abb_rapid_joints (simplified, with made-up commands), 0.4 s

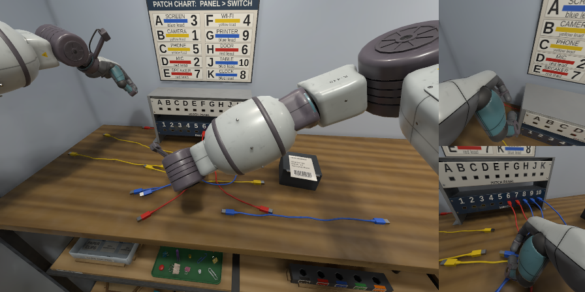R joints 140 19 -121 114 -137 75 -17, 761 75 10, 35 41 -84, 75 -66 0, 1, tips 25 39 132, 28 66 134, 9 54 90. L joints 143 49 -103 81 -94 45 -112, 979 256 251, 19 -53 -83, -94 -34 -1, 14, tips 24 -34 133, 26 -82 135, 9 -54 93. Torso joints 296. Base. Head -5 34. Camera 262 -8 464, 83 -7 -56, -9 -100 0
T_ROB_R: MoveAbsJ [140.1,18.9,-121.3,113.7,-136.8,74.5,-17.3], v10, fine, tool0;
T_ROB_R: g_MoveTo 1.0;
T_ROB_R: Set_thumb [24.5,38.7,132.5];
T_ROB_R: Set_index [28.0,66.2,133.6];
T_ROB_R: Set_middle [8.8,54.0,89.9];
T_ROB_L: MoveAbsJ [142.8,48.6,-102.7,80.7,-93.9,45.4,-111.7], v10, fine, tool0;
T_ROB_L: g_MoveTo 14.0;
T_ROB_L: Set_thumb [23.8,-34.0,133.1];
T_ROB_L: Set_index [25.8,-82.4,135.4];
T_ROB_L: Set_middle [8.9,-54.5,93.1];
Set_torso [296.2];
Set_base [0.0,0.0,0.0];
Set_head [-4.9,33.9];

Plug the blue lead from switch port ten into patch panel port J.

T_ROB_R: MoveAbsJ [143.1,19.3,-120.7,114.6,-134.1,74.3,-18.3], v60, fine, tool0;
T_ROB_R: g_MoveTo 0.0;
T_ROB_R: Set_thumb [25.0,48.2,129.7];
T_ROB_R: Set_index [29.0,57.9,131.0];
T_ROB_R: Set_middle [8.7,54.1,83.6];
T_ROB_L: MoveAbsJ [143.3,48.6,-102.5,80.7,-93.7,45.8,-111.8], v10, fine, tool0;
T_ROB_L: Set_thumb [23.8,-33.8,133.1];
T_ROB_L: Set_index [25.0,-81.9,134.7];
T_ROB_L: Set_middle [8.9,-54.5,92.3];
Set_torso [291.3];
Set_base [-0.1,0.0,0.0];
